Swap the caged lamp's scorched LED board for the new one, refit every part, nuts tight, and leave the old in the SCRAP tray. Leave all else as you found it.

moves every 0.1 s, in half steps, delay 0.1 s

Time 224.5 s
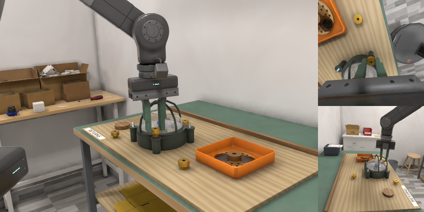C514 R494555419500600500403500477023e428432423

R498498500500616500500
R498498500500618500500
R498498500500610500510
R498498500500568500508
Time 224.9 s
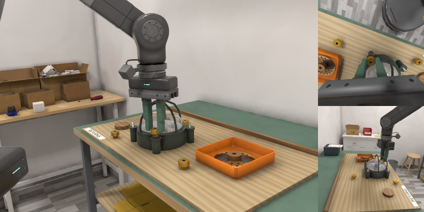C514 R494555419500600500420500561023e428432423

hold
hold
R498498500500500500500
hold
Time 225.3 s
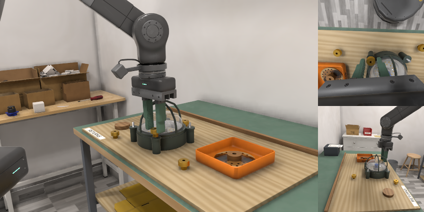C514 R494555419500600500434500575031e428432423

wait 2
R498490500500450500500
R498484500500402498500
R498484500500386498500
R498488500500384500500
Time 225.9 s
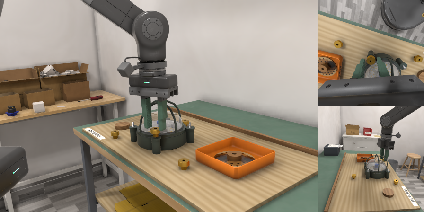C514 R494553420500600500407500537031e427431423

R498494500498382500500
R498498500498382500500
R498498500500384500500
R498498500500384500500
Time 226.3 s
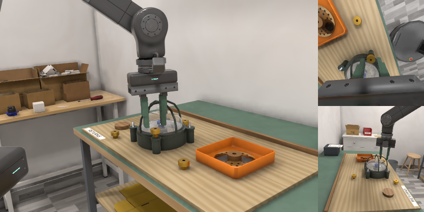C514 R494552420501600500413500451031e426431423

R498498500500384500500
R498500500500382500500
R498500500500382500500
R496498499498384500500
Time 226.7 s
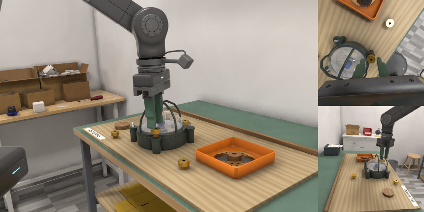C514 R494552420501600500471500404031e426431423

R498498500498384500500
R498498500500384500500
R498498498500384500500
R498498498500382500500
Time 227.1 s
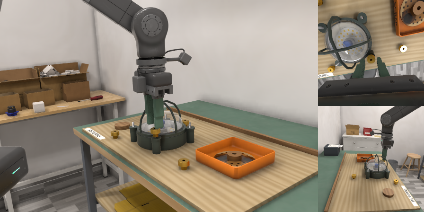C514 R494552420500600500555500417031e426431423

R498502500500382500500
R498508500498384500500
R498512500498384500500
R498514500500392500469
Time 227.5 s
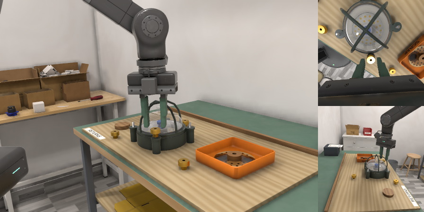C514 R494554419500600500600500501031e427431423

R498508500500432500500
R498502500500476500500
hold
R498498500500508500500
